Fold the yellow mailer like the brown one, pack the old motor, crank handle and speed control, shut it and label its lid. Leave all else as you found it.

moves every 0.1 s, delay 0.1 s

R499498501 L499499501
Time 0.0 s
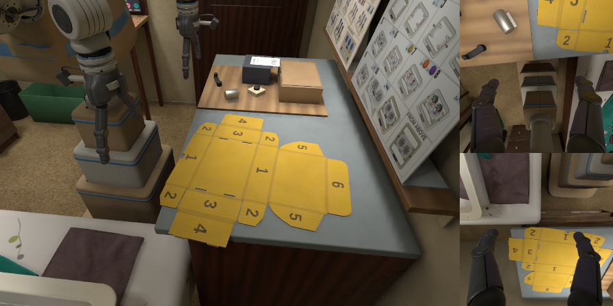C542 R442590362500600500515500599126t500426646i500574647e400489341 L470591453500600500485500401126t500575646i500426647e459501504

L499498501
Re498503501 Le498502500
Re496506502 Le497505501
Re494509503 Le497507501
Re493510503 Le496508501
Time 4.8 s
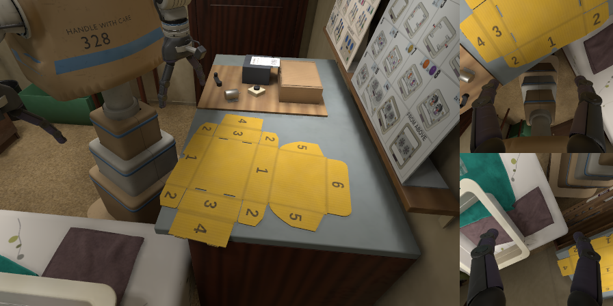C542 R399590343500600500562500579126t500426646i500574647e349495350 L468591409500600500438500421126t500575646i500426647e482505461

hold
hold
R502499498499500499500
R510499484496500497500e502509491
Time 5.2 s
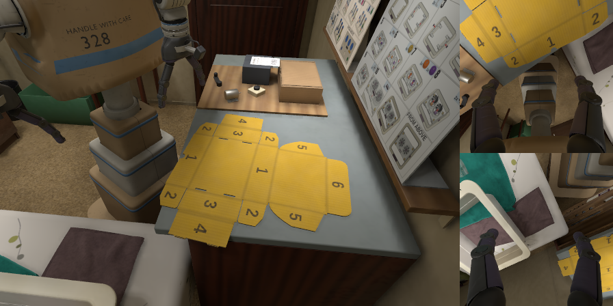C542 R399590344500600500562500579126t500426646i500574647e349495350 L468591409500600500438500421126t500575646i500426647e482505461

R519499469493500494500e505513488
R523499461492499492500
R523498461491499492500
R524498461491500491500
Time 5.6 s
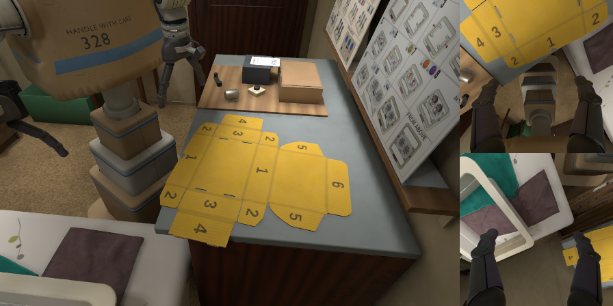C542 R406590332508599493562501579126t500426646i500574647e350499347 L468591409500600500438500421126t500575646i500426647e482505461

R525499461491500491500
R524499460490499491500
R524499460490499491500
R523499461491500492500
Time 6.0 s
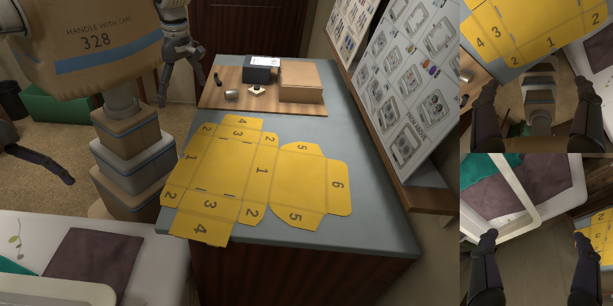C542 R417590313520596481561503579126t500426646i500574647e354502344 L468591409500600500438500421126t500575646i500426647e482505461

R524499460490500491500
R525499461490499491500
R525499460490499491500
R524498460490500491500
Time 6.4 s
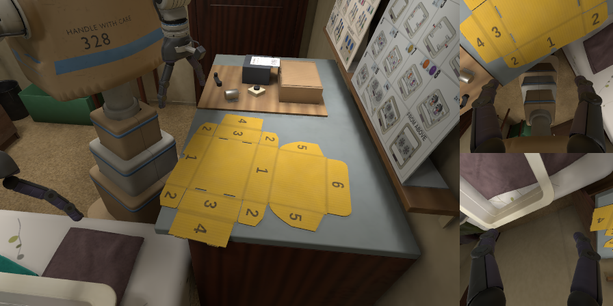C542 R428591295531590469561506579126t500426646i500574647e359506340 L468591409500600500438500421126t500575646i500426647e482505461

R522498463491500491500
R514498478
hold
R501497501498500499500
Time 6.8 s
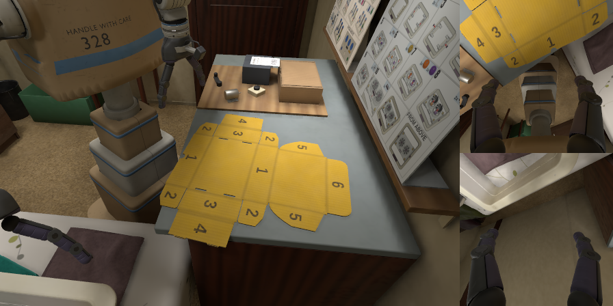C542 R436591280540583460562508578126t500426646i500574647e365511337 L468591409500600500438500421126t500575646i500426647e482505461

hold
hold
R500499502
hold
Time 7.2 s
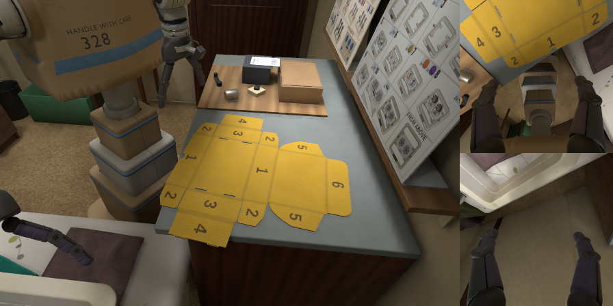C542 R437591280540582459562509578126t500426646i500574647e364511337 L468591409500600500438500421126t500575646i500426647e482505461

R499498502
R496496500500501499500
R492495497501502498500
R486494494501504497500
